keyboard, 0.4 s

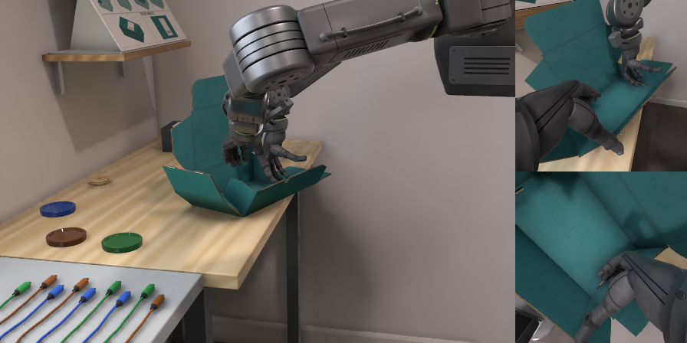R 60 410 1369, 57 74 -35, -64 67 38, 81, tips 13 -28 91, 18 66 106, 5 66 106, -9 68 103, -24 61 92. L -15 331 1200, 27 93 25, 53 8 -84, 81, tips 13 11 103, 17 -88 105, 3 -89 106, -10 -90 102, -24 -88 86. Base. Camera 1221, -1 28 96, 100 3 0

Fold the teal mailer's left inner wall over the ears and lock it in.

R> index 1 1 -1 middle -4 -1 -3 L> a9 f1 w14 k2 e14 j7
